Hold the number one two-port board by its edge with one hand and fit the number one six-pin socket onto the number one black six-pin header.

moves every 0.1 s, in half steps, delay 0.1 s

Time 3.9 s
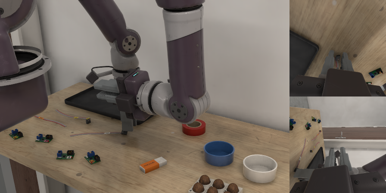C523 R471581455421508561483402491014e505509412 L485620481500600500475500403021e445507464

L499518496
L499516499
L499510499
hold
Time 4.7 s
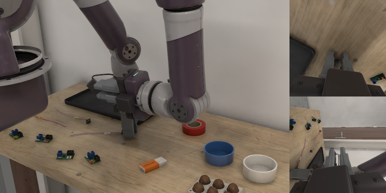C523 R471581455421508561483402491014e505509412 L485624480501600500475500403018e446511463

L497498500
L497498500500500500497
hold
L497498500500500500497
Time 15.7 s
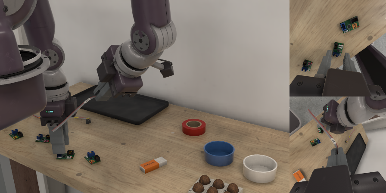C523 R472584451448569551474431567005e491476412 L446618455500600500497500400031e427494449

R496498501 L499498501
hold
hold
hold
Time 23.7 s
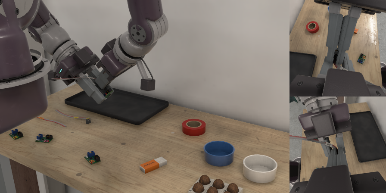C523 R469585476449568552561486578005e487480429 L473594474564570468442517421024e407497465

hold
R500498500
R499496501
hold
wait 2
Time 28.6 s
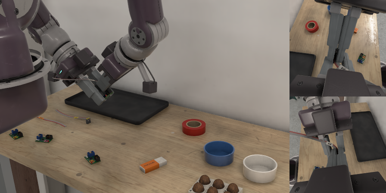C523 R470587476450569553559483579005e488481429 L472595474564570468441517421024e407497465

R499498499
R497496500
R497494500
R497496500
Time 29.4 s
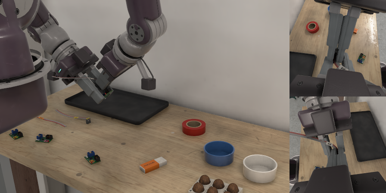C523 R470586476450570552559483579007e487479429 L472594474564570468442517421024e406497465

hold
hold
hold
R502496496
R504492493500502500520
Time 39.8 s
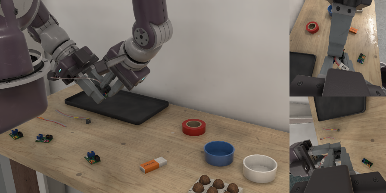C523 R473589474452571551563568464028e491481431 L472594474564569468442517421024e406497466

hold
R502496496500500500500
R506490492
R512480486
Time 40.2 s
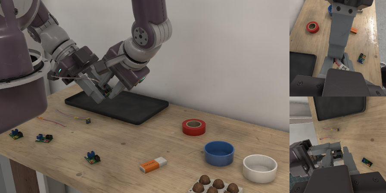C523 R474588474452572551563568464027e491480430 L472594474564569468442518421024e406496465

R517470478500500500540
R530460468500500500540 L496510498494486514500
R548450460500500500540 L490526498486466538500
R562454452500500500526e515476469 L486536497482452553500e547474503
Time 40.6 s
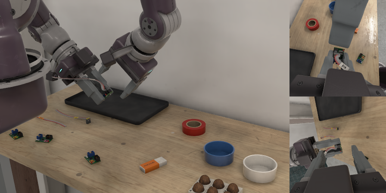C523 R480581468453572551563568463085e494473423 L471596474559575471449507414024e409495465

R572462445e518484469 L486540497484444559500e559472504
R569472448e519490468 L487540498490440556500e568478502
R561480453e531494457 L487540498493436554500e540488498
R543488464 L486538500496438548500
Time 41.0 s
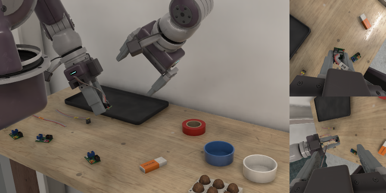C523 R495574457452572551563568463094e501469412 L469605474535592483493484402024e421491465

R525494479 L489534500502442542500
R512498489 L489530500505446537500
R504500496 L490528498506450533500
L492526497506454527500
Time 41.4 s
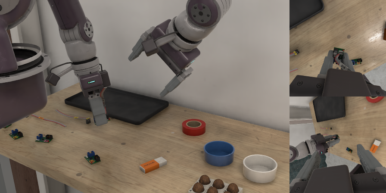C523 R499574454453572551563568463094e503469410 L468612474512599494535490407024e436491465

L493524498509456524500
R496496498 L494528500508468517500
L493540501
L494538500501496501500
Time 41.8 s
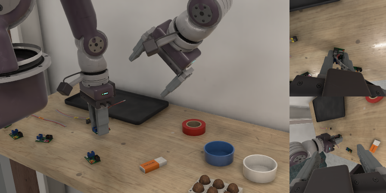C523 R499574454453572551563568463094e503469410 L467620474500600500555500417024e442498463

L496528501
L497516500
hold
hold
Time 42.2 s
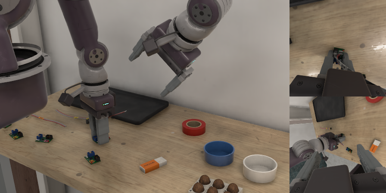C523 R499574454452572551563568463094e503469410 L466624474500600500556500417024e443501463

hold
hold
L499500499500500500510
hold
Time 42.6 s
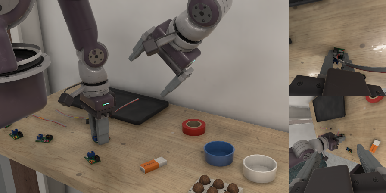C523 R499574454452572551563568463094e503469410 L466624474500600500556500417024e443501463

hold
hold
hold
hold
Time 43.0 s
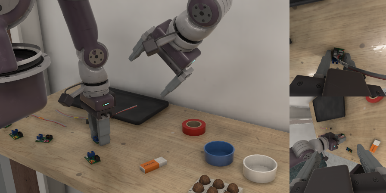C523 R499574454452572551563568463094e503469410 L466624474500600500556500417034e443501463

L496498498
L492492497
L489480494
L487460493
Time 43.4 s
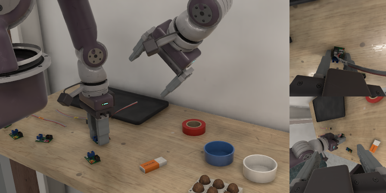C523 R499574454452572551563568463094e503469410 L466622473500600500556500417034e443499463

L486438491500500500540
L489420494500500500540
L492410497500500500540
L494414497499500501520
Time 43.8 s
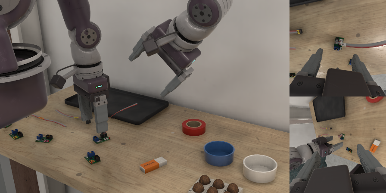C523 R499574454452572551563568463094e503469410 L464607472501600500556500417088e439485461

L494428497
L496452498
L497478500
hold
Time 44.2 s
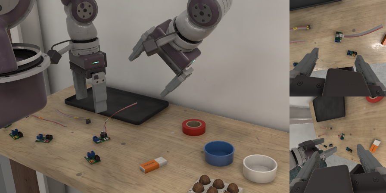C523 R499574454452572551563568463094e503469410 L463597472500600500556500417094e435476459

hold
hold
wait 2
L496498501
hold
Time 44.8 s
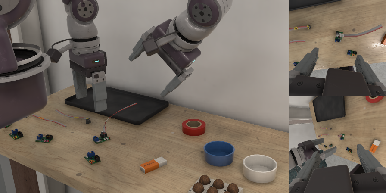C523 R499574454452572551563568463094e503469410 L463597472500600500556500417094e435476460

hold
hold
hold
hold
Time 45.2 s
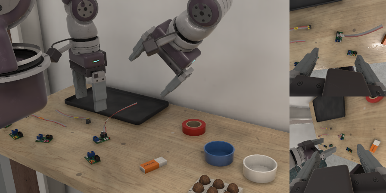C523 R499574454452572551563568463094e503469410 L463597472500600500556500417094e435476460

hold
hold
hold
hold
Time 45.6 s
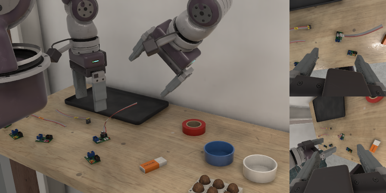C523 R499574454452572551563568463094e503469410 L463597472500600500556500417094e435476460

done
